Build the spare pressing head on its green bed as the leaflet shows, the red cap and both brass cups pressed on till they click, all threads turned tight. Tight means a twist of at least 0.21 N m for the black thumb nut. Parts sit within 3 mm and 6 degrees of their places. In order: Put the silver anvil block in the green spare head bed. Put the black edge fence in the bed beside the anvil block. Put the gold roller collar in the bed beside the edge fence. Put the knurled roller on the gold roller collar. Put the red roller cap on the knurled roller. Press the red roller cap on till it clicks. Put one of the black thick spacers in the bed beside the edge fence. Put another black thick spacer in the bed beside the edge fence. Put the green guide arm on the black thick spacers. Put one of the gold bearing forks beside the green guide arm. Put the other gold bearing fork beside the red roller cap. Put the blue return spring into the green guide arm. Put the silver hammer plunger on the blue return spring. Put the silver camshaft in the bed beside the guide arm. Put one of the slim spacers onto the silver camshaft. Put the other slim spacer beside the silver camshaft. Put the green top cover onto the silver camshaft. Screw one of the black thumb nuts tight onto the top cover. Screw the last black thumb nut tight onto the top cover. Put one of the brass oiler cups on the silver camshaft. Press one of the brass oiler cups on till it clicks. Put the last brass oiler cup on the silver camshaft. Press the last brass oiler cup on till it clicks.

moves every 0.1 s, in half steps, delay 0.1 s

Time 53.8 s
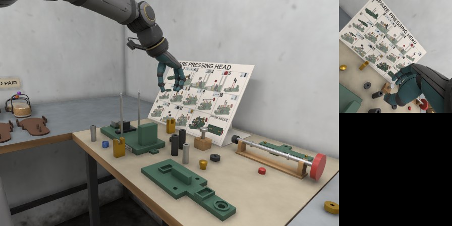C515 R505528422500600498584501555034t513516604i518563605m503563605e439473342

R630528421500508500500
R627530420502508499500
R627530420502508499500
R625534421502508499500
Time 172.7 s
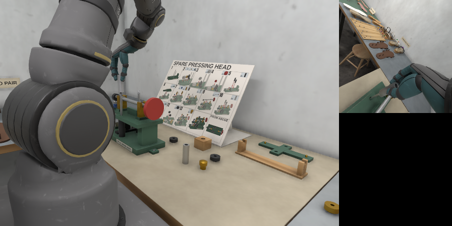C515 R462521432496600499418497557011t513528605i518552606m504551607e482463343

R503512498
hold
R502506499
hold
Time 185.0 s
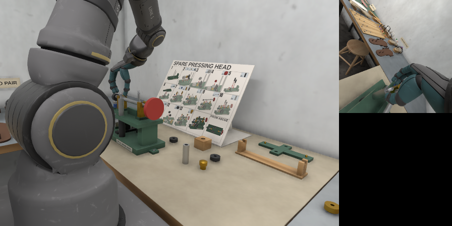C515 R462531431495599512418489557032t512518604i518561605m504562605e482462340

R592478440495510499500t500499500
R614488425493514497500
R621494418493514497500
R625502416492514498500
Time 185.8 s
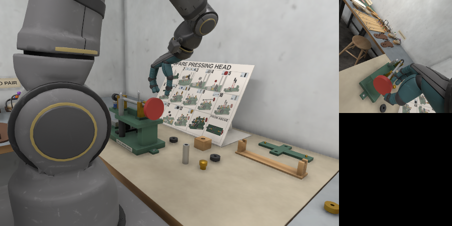C515 R498528407498600506427494568033t512517605i518561605m503562605e478458328

R578602451492512498500
R549610469493512497500
R526596482495510499500
R509562492
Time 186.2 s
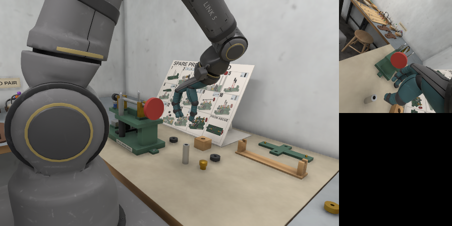C515 R513544398499600502433498574033t512517605i518561605m503562605e486460330

hold
hold
hold
R500520500499500498500
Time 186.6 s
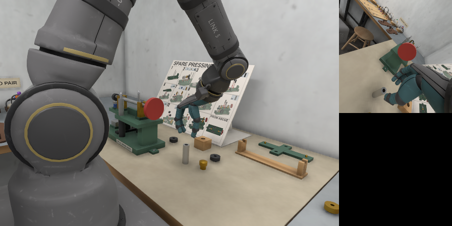C515 R514552397500600500435499576033t512517605i518561605m503562605e490462331

R500542500
R500554500
R502550499
R502536499
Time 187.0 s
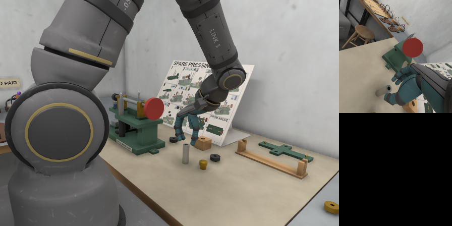C515 R514559397500600500435500576033t512517605i518561605m503562605e493463333

R502522499
hold
hold
hold
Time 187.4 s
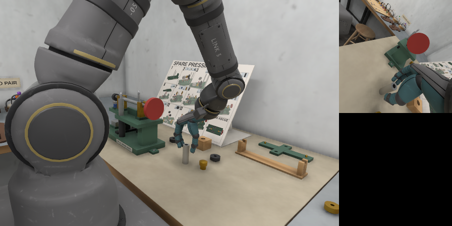C515 R514563397500600500435500576033t512517605i518561605m503562605e496464334

Rt501507500i500494500m500495500
Rt501512500i500490500m500487500
hold
hold
Ri500497500
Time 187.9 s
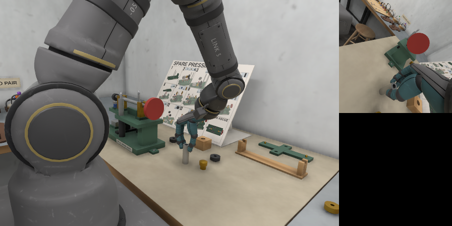C515 R514563397500600500435500576013t513526605i518553606m503551606e495464334

Rt500504499i500496499
Rt500506498i500494498m501498499
Rt501508498i499493498m501497499
Rt501509498i499493498
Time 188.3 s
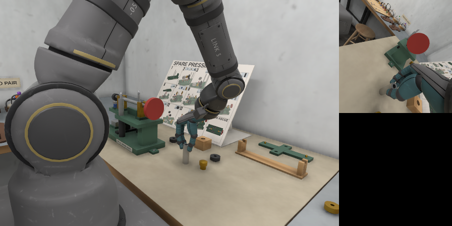C515 R514563397500600500435500576011t513527605i518551605m503550605e495464334

Rt501510497m500496499
Rt500511497i499493498
hold
hold
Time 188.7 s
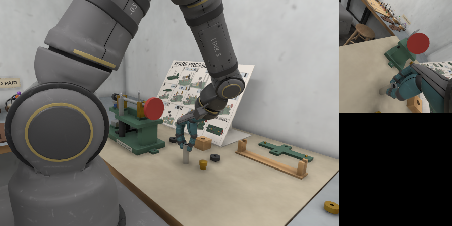C515 R514563397500600500435500576010t513528605i517551606m503549606e495464334

R499482505
R497462514
R490440541
R485430569
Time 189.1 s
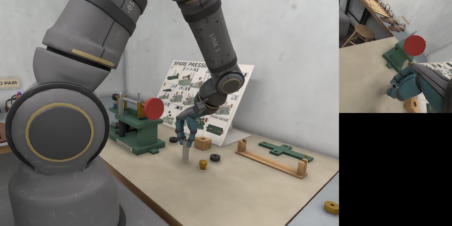C515 R514559398500600500435500576010t513528605i517552606m503549606e494464334

R477424595
R473422607
R462420609
R453420605
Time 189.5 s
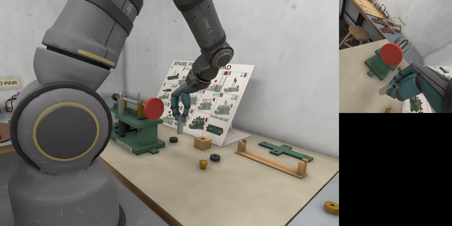C515 R509543418500600499435501576010t513528605i517552606m503549606e492464339

R438418595
R426420583
R412420571
R403422560
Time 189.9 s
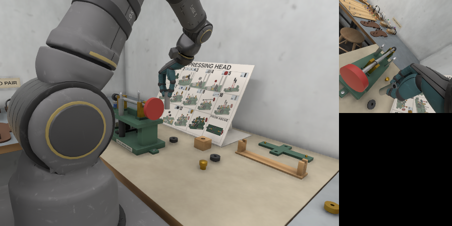C515 R498531432501600499435501576010t513528605i517552606m503549606e490465343

R398428551
R401438545
R423466532
R451494520
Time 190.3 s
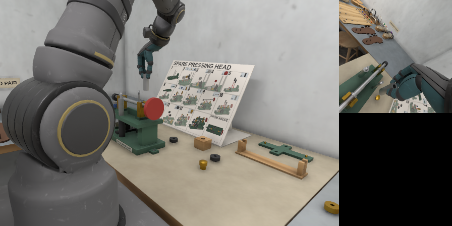C515 R480518442501600499435501576010t513528605i517552606m503549606e485465347

R480508510
R495508503
R500502500
hold
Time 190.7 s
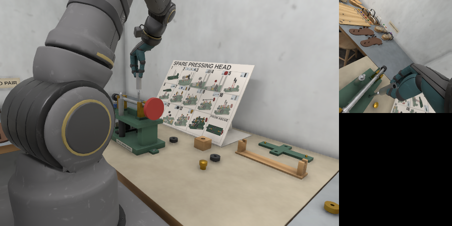C515 R475519444500600500435501576010t513528605i517552606m503549606e483466349

hold
R503500498503500501500
R502502496
R502504496504500500500
R501506497503500501500
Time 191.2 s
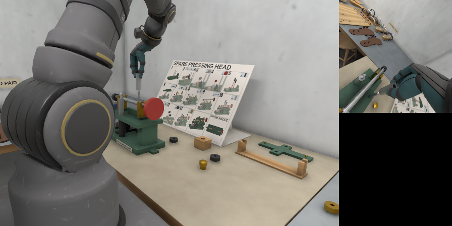C515 R475520443500600501435499576010t513528605i517552606m503549606e483465348

R502506499
R502506499
R503506498
R503506498
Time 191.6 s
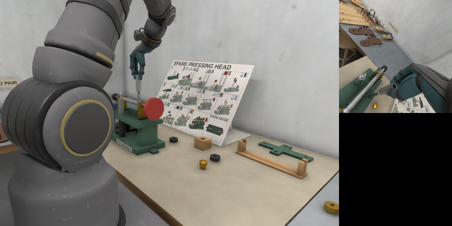C515 R475521443500600502435499576010t513528605i517552606m503549606e484465348

R502508499
R502510499
R502510499
hold
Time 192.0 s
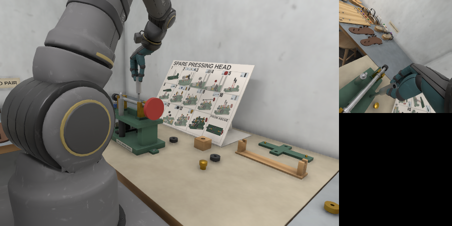C515 R475523443500600502435499576010t513528605i517552606m503549606e484465348

hold
hold
R502520499
R502544499
R502566499
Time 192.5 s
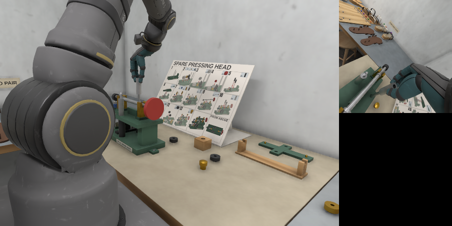C515 R475524443500600502435499576010t513528605i517552606m503549606e484465348

R502572499
R502564499
R502548499
R502524499
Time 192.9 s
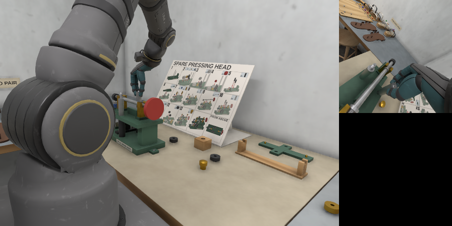C515 R475536443500600502435499576010t513528605i517552606m503549606e486467350

R501510497
hold
hold
hold
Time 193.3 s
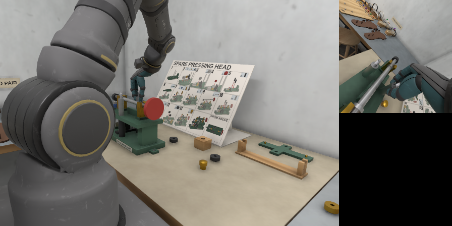C515 R475540443500600502435498576010t513528605i517551606m503549606e487468351

R502498499t499501500i501500500m500500499
Ri501500500m500500499
Rt500499500i500501500m500501500
R503494501i499501500
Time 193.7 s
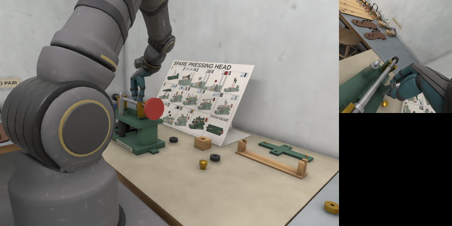C515 R475540443500600502435499576012t513527605i518552606m503550605e487468351

R502472499t501498500i499502500m500502501
R502448499t500498500i499502500m500502500
R499424498t500495500i500505500m500507500
R502418499t500494499i500505499m500508499
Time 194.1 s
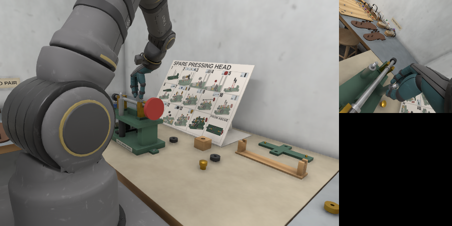C515 R475535443500600502435499576016t513525605i517554606m503552606e486467350

R502438499
hold
Rt500499500i501501500m500501500
hold
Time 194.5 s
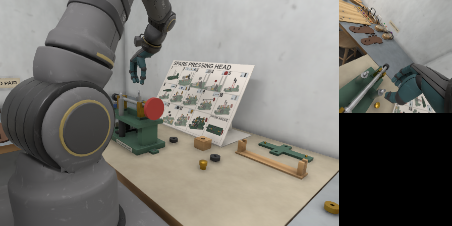C515 R475524443500600502435499576027t513519604i517559605m503559605e484465348

hold
Ri500501501m500499500
Rt500493501i499509502m500493497
Rt499483501i497519501m501480480
Rt500475499i496525498m502480468
Rt500477498i496521497m501487467
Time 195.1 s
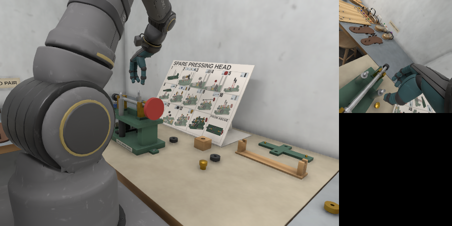C515 R475524443500600502435499576034t513513605i517568607m504550600e484466348

Rm501497479
Rm500498490
Rm500499494
Rt500499500
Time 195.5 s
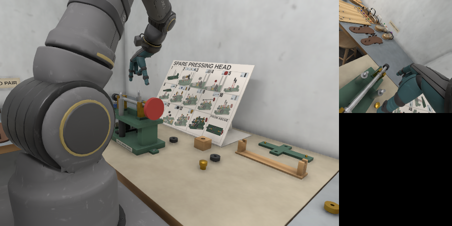C515 R475524443500600502435499576060t513490604i513589604m505537566e484466348

R515498494500508500500t500508500i499495501
R540496481500524500500t500511497i499490499
R573500466500542500500t500513494i500487493
R604510452500560500500i500489490
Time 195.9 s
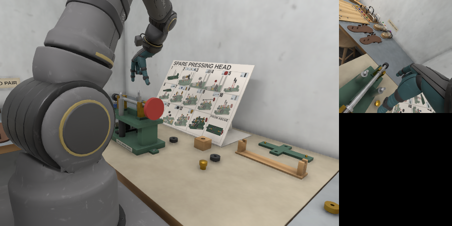C515 R478524442500600502439499579053t512494603i512584605m505537563e484465346

R622520444500570500500t501503495i500496494
R632528440500576500500t496497492i500498495
R633530442500576500500
R635532445498576501500t499495492
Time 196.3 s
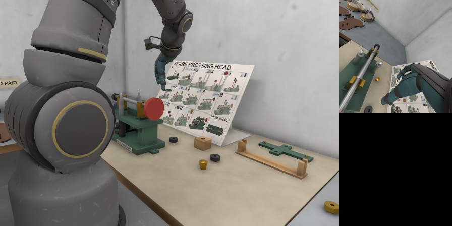C515 R498527433501600502475498597034t514509604i513573596m505537563e481460337

R635532450498576501500t499500497i500497499
R638534458498576501500t500508500i501491499m500500498
R637534465500576500500t500501497i500500501m501500500
R640534473499576498500i500503501
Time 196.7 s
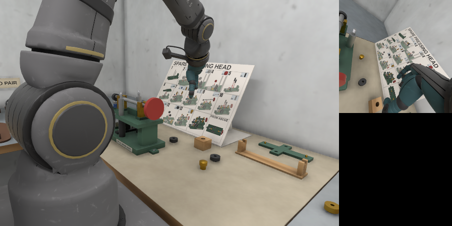C515 R522533424500600501523499597033t513508596i513569593m505537562e481460334

R642534481499576498500m500500501
R643534490499576498500
R644534496500576500500
R644534503499576498500
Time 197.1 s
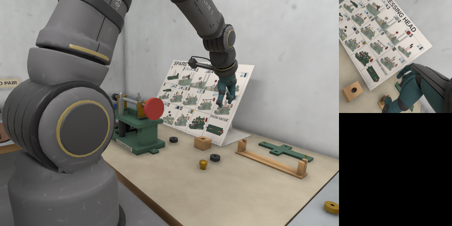C515 R547540420500600500565500576035t513507593i513572594m505537563e486463342

R644534507499578498500
R645536509499578498500
R639536510501574497500
R624538510501566497500
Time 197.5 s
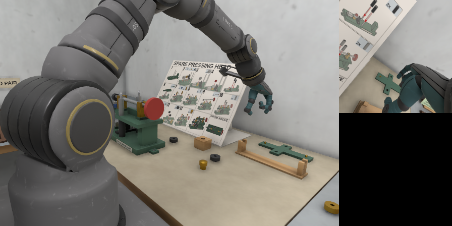C515 R574546420499600500593501536035t513507593i513572594m505537563e494476358

R594540509499552498500
R560542506499536498500
R528544504499520498500
R510544501
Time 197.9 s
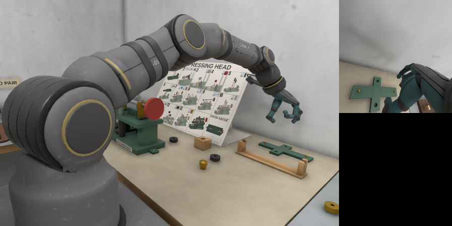C515 R592553422499600500600501502035t513507593i513572594m505537563e507499367

R503546501502502499500
R500550500
R500542500
R500526500
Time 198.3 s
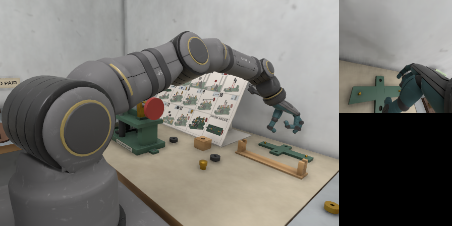C515 R593561422500600500600500498035t513507593i513572594m505537563e508505368

hold
hold
hold
R501522497
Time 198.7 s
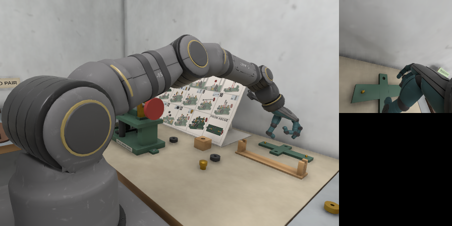C515 R593565422500600500600500498035t513507593i513572594m505537563e508506369

R499544498
R499558498
R500552500
R502538499
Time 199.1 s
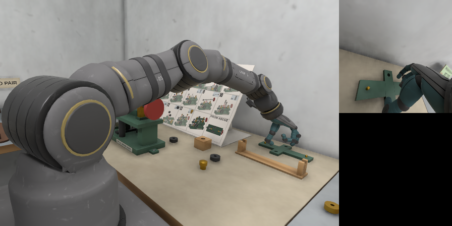C515 R593572422500600500600500498035t513507593i513572594m505537563e508508369

R502524499
hold
Rt501500500
hold
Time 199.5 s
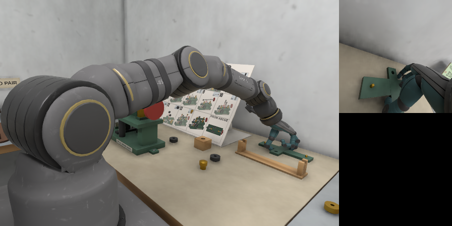C515 R593576422501600501600499498035t513507593i513572594m505537563e509511370

hold
Rt500506497i500495497
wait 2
Rt499500500i500499500
Rt500504501i501495500m500500498
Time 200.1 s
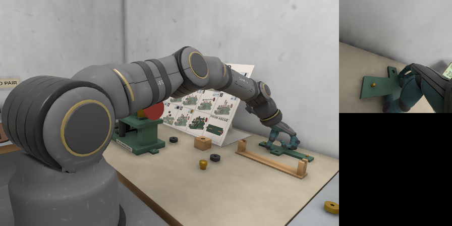C515 R593576422500600500600500498029t513511590i513569591m505537563e509511370

Rt500508500i501490499m500500497
Rt501510499i502489498
Rt501513497i502488496m500500497
Ri502488496m500500497
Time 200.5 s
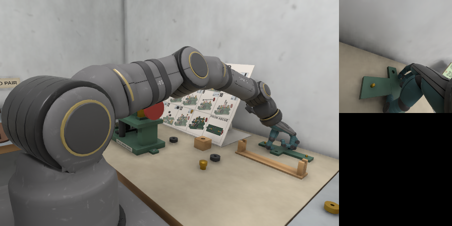C515 R593576422500600500600500498028t513512591i513567592m505537559e509511370

hold
Rm500500497
hold
R502494499
R502478499m500500498
R502458499
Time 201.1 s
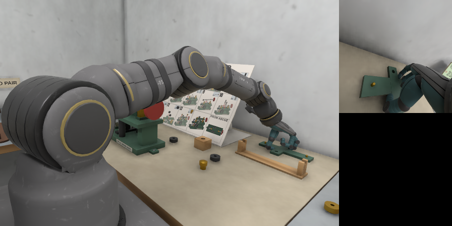C515 R593576422500600500600500498027t514512591i513568592m505537555e509511370

R499440498500500500500
R499426498m500501498
R499418498
R492416495
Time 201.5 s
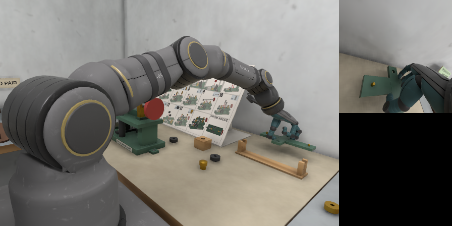C515 R593565422500600500600500498028t514512591i513568592m505537553e508506369

R478420487
R454430474
R430442460
R408456450e404392480
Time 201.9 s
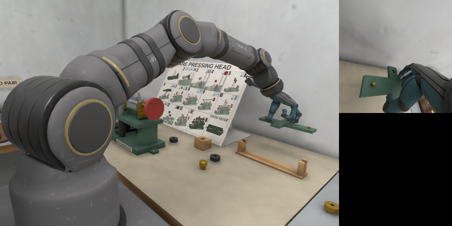C515 R588552419500600500600500498028t514512591i513568592m505538552e503495368

R395468448e402402472
R390474456
R388474469
R386474484
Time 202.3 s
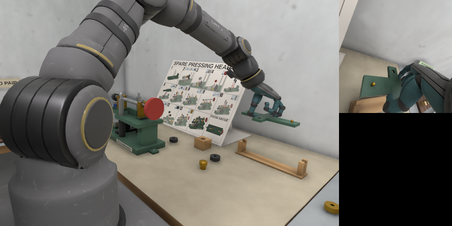C515 R567545410501600501600499498028t514513591i513568592m505538552e482474361

R383474500
R385474510498500501500
R385472517
R386472524
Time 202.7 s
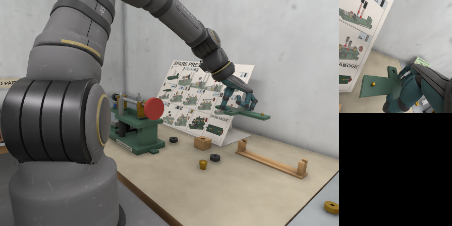C515 R549541411500600501600500499028t514513591i513568592m505538552e473468355

R386472528
R388472531
R389472536
R390472538
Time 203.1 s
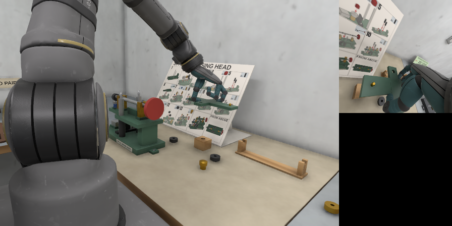C515 R528537416500600500600500498028t514513591i513568592m505538552e465464349

R391472539
R392472541500498500500
R392474541
R392474541
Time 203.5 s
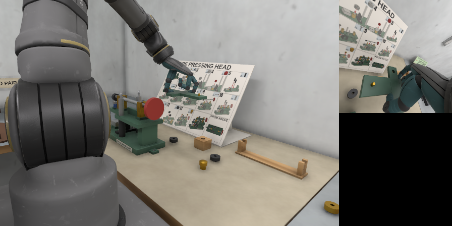C515 R508532423501600500600499499028t514513591i513568592m505538552e460464348

R392474541
R392476541
R392480541
R395488539
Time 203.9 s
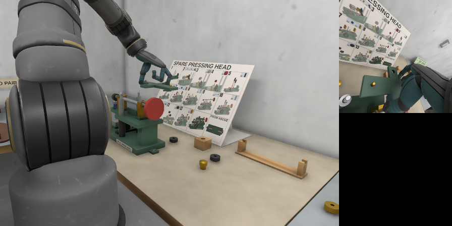C515 R488527431501600500600499499028t514513591i513568592m505538552e455466350

R401498538
R421514528
R452528517
R479530508
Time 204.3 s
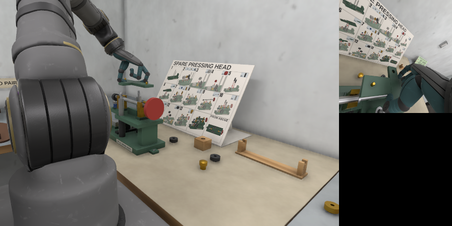C515 R471528437501600500600499499028t514513591i513568592m505538552e449472356

hold
hold
hold
hold
R502502499499498503500
